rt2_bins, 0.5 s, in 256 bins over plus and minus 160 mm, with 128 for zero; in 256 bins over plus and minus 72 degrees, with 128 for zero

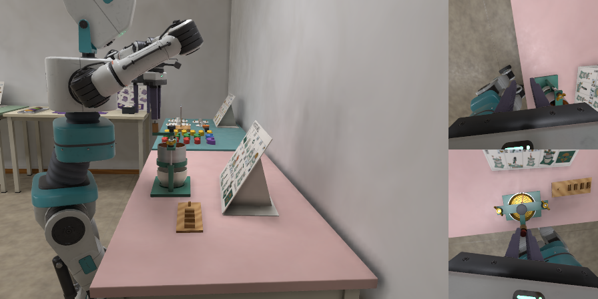R 301 -16 291, 0 0 -100, -59 -81 0, 16. L 299 185 290, 0 0 -100, 93 -36 0, 38. Base. Camera -62 -1310 474, 45 87 -23, 89 -45 4

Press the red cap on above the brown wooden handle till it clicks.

0 128 128 120 128 128 128 241 128 128 128 128 128 128 180 128 128 128
